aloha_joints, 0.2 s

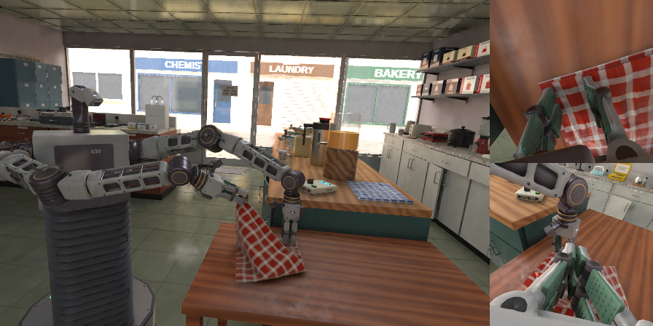R joints 83 -18 -70 47 -88 39 -17, 630 419 969, 20 88 -43, 95 -27 -13, 3. L joints -64 142 7 44 155 -69 32, 656 641 773, 0 1 -100, 82 -58 0, 44. Torso joints 158. Camera 1437 -129 1295, -80 56 -21, 56 83 5
[-1.120, 2.473, 0.129, 0.775, 2.711, -1.199, 0.550, 0.39, 1.450, -0.311, -1.220, 0.819, -1.528, 0.689, -0.298, 0.02, 0.158]

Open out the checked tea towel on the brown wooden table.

[-1.127, 2.473, 0.131, 0.770, 2.712, -1.199, 0.549, 0.39, 1.450, -0.311, -1.220, 0.819, -1.528, 0.689, -0.299, 0.00, 0.158]
